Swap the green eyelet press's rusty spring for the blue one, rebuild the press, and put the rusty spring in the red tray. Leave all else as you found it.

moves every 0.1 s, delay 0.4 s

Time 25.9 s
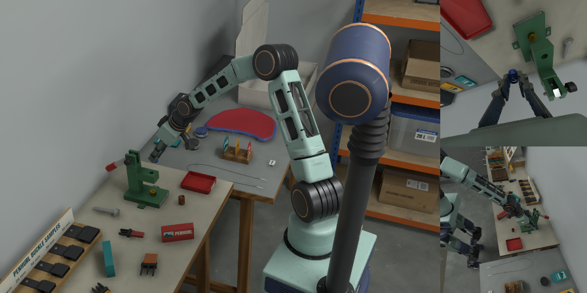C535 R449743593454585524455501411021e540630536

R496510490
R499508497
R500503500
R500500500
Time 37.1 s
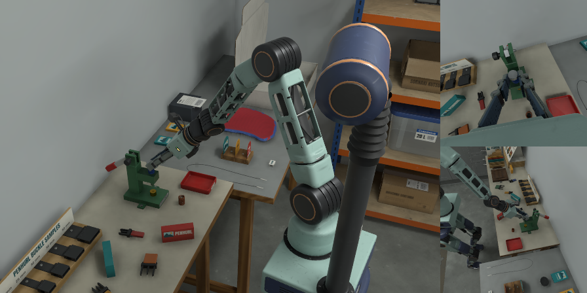C535 R449739576432570523534502594024e534623520

hold
hold
hold
hold
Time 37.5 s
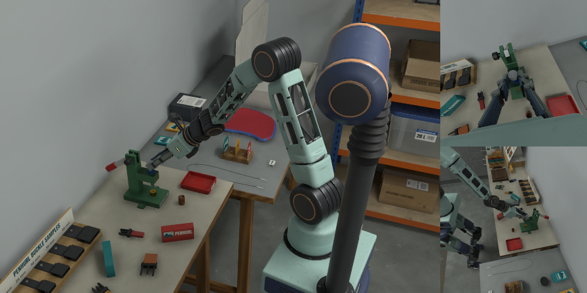C535 R449739576432570524534502594024e534622520

R500495500500500499500
R500488502
R495481503499500498500
R488477504498500496500e500496488
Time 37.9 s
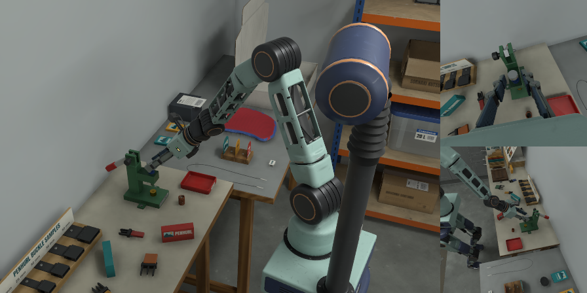C535 R449739576432570524534502594042e534622519

R480476507498500494500e486498482
R473481508498500492500e474504483
R470487510497500491500
R465490512497500489500
